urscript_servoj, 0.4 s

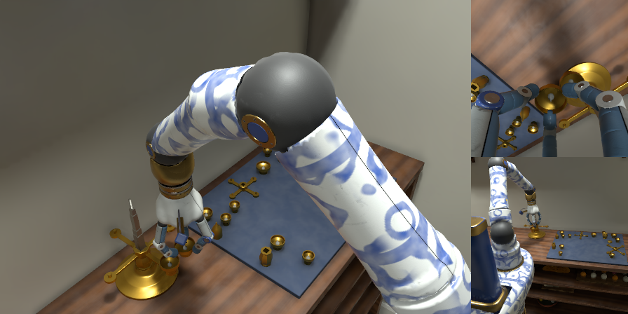R joints -24 33 -29 104 19 48 -33, 521 8 151, 1 -2 -100, 95 32 0, 36, tips 0 -23 147, 23 13 146, -24 14 146. Torso joints 585. Base. Camera 54 382 802, 53 -60 -60, -77 -64 -3
servoj([-0.4245, 0.5758, -0.5112, 1.8134, 0.3377, 0.8295, -0.5725])
rq_move(191)
set_thumb([0.000, -0.023, 0.147])
set_index([0.023, 0.013, 0.146])
set_middle([-0.024, 0.014, 0.146])
set_torso([0.585])
set_base([0.000, 0.000, 0.0000])

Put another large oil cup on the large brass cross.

servoj([-0.5417, 0.7014, -0.4845, 1.5435, 0.3446, 0.9703, -0.4203])
rq_move(218)
set_thumb([0.000, -0.013, 0.143])
set_index([0.010, 0.006, 0.141])
set_middle([-0.011, 0.007, 0.141])
set_base([0.000, 0.000, 0.0005])
